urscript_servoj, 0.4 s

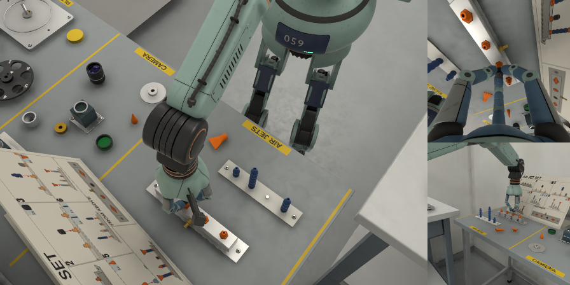R joints 9 54 53 1 66 70, 649 -101 70, 0 0 -100, 19 -98 0, 9, tips 0 -12 146, 12 7 147, -11 7 146. Torso joints 289. Camera 919 58 842, -46 -17 -87, -35 94 0
servoj([0.1529, 0.9395, 0.9261, 0.0217, 1.1515, 1.2144])
rq_move(238)
set_thumb([0.000, -0.012, 0.146])
set_index([0.012, 0.007, 0.147])
set_middle([-0.011, 0.007, 0.146])
set_torso([0.289])

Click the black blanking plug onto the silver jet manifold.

servoj([0.1511, 0.9525, 0.9429, 0.0181, 1.1145, 1.2172])
rq_move(255)
set_thumb([0.000, 0.004, 0.137])
set_index([-0.008, -0.007, 0.133])
set_middle([0.009, -0.004, 0.133])
